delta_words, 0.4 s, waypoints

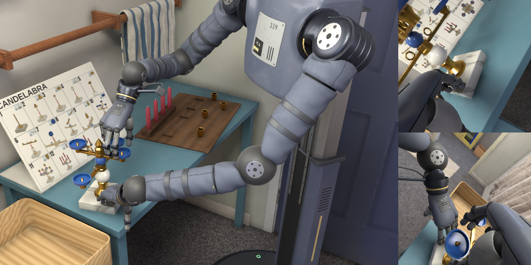R -208 671 1077, 0 100 0, -44 0 -90, 60, tips 14 9 124, 24 84 125, 6 84 125, -10 40 66, -21 39 58. L -215 849 1002, -18 98 9, 51 17 -84, 96, tips 15 12 123, 21 -99 126, 4 -106 125, -13 -107 122, -28 -104 102. Base. Camera 882, 1 49 87, 100 -3 0

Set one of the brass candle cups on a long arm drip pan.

R right 23 up 38 away 43 ccw 11 open 1t500500500i500500500m500500500r500500500l500500501 L right 2 down 4 near 2 tipnear 1 tipright 1t500500500i500508502m500500501 B500500500
